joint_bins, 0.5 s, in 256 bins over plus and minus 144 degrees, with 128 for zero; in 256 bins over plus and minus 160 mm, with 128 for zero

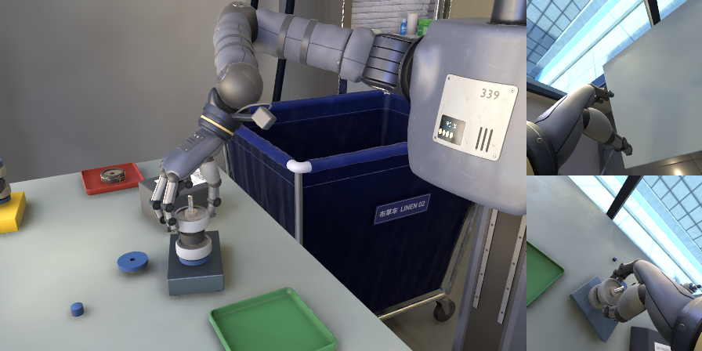R joints 110 52 -114 121 60 -65 77, 525 -191 119, 0 0 -100, 100 2 0, 52, tips 15 13 124, 24 81 126, 6 81 125, -10 42 56, -22 42 51. L joints 41 64 -6 122 67 -102 31, 466 362 229, 0 0 -100, -100 0 0, 96, tips 15 12 123, 21 -106 124, 4 -106 125, -13 -107 122, -28 -104 102. Torso joints 633. Base. Camera 764 430 465, -48 -79 -39, -85 52 -1

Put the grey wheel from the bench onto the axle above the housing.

127 128 128 128 127 128 129 100 128 128 128 128 128 128 128 128 128 128 128 128 128 128 128 128 128 128 128 128 128 128 255 128 128 128 128 128 128 128 128 128 128 128 128 128 128 128 130 128 128 128
